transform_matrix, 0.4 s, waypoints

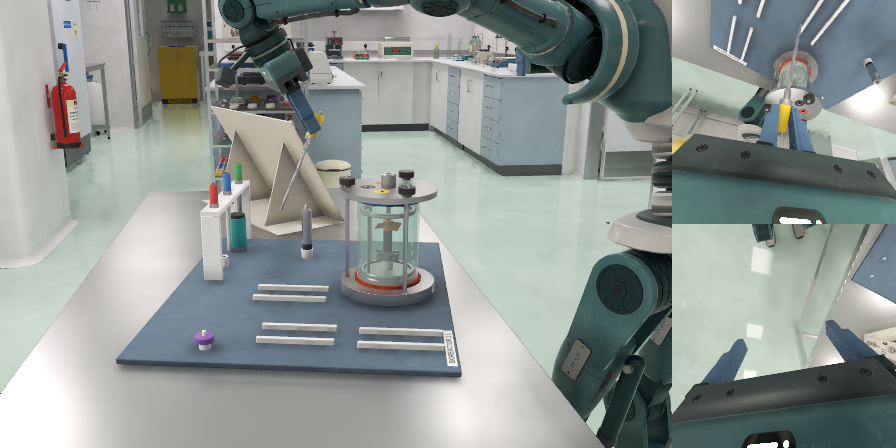R 407 -88 378, 0 0 -100, 0 100 0, 110. L 234 604 324, -13 -46 -88, 96 -27 0, 14. Base. Camera -744 1142 474, 83 -49 -27, -51 -86 0
right matrix: -1.000 0.001 0.000 0.407 0.001 1.000 0.000 -0.088 0.000 0.000 -1.000 0.378; gripper: 0.110
left matrix: 0.240 0.962 -0.129 0.234 0.847 -0.272 -0.456 0.604 -0.474 0.001 -0.881 0.324; gripper: 0.014
base: 0.000 0.000 0.000

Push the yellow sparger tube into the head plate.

left matrix: -0.049 0.997 0.064 0.216 0.661 0.081 -0.746 0.507 -0.748 0.006 -0.663 0.366; gripper: 0.000
